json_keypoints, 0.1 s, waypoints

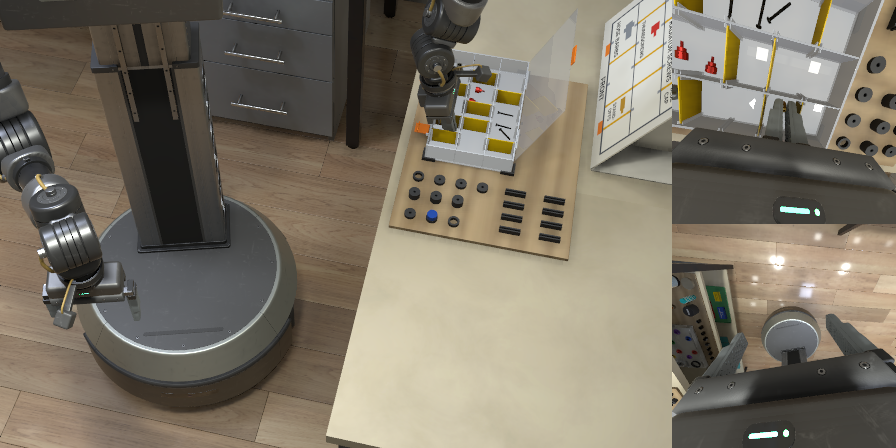R 519 -52 157, 0 0 -100, 0 -100 0, 110. L 74 597 37, 8 25 -97, 95 -30 0, 5. Base. Camera 1341 258 1554, -57 5 -82, 8 100 1
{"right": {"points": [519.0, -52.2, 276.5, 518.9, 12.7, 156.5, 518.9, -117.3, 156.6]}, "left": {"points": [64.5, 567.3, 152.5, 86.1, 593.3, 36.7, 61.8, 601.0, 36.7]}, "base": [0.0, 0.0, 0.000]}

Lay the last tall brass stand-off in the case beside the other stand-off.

{"right": {"points": [519.0, -52.6, 276.6, 518.9, 12.4, 156.6, 518.9, -117.6, 156.6]}, "left": {"points": [65.5, 567.8, 153.3, 91.9, 592.3, 37.4, 58.1, 603.0, 37.4]}, "base": [0.2, 0.1, 0.001]}
